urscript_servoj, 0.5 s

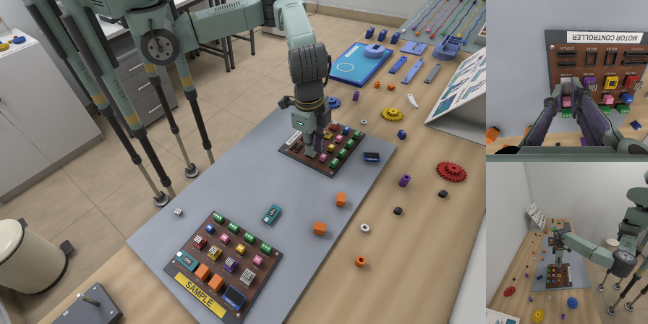R joints -54 96 88 107 92 91 130, 734 27 54, 10 9 -99, 5 99 9, 13. Torso joints 614. Base. Camera 931 -442 570, -47 47 -75, 78 61 -10
servoj([-0.9491, 1.6691, 1.5280, 1.8646, 1.5975, 1.5905, 2.2759])
rq_move(228)
set_torso([0.614])
set_base([0.000, 0.000, 0.0000])

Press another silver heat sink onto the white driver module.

servoj([-0.9358, 1.6271, 1.5218, 1.7550, 1.5060, 1.6118, 2.3699])
rq_move(242)
set_base([0.000, 0.000, -0.0002])
